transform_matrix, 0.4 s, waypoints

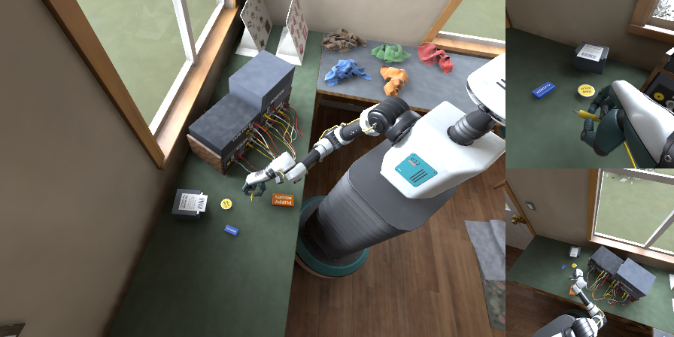R 455 -337 68, 38 30 -87, 73 -67 9, 1, tips 17 34 106, 19 56 108, 7 45 63, -10 42 56, -22 41 51. Base. Camera 708 -30 1054, -30 -37 -88, -81 58 3
matrix: 0.559 0.735 0.384 0.455 0.675 -0.672 0.305 -0.337 0.482 0.089 -0.871 0.068; gripper: 0.001; thumb: 0.017 0.034 0.106; index: 0.019 0.056 0.108; middle: 0.007 0.045 0.063; ring: -0.010 0.042 0.056; little: -0.022 0.041 0.051
base: 0.000 0.000 0.000

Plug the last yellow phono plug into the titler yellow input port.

matrix: 0.715 0.507 0.482 0.429 0.525 -0.844 0.109 -0.373 0.462 0.175 -0.870 0.132; gripper: 0.000; thumb: 0.018 0.043 0.102; index: 0.021 0.048 0.103; ring: -0.010 0.043 0.056; little: -0.021 0.041 0.051
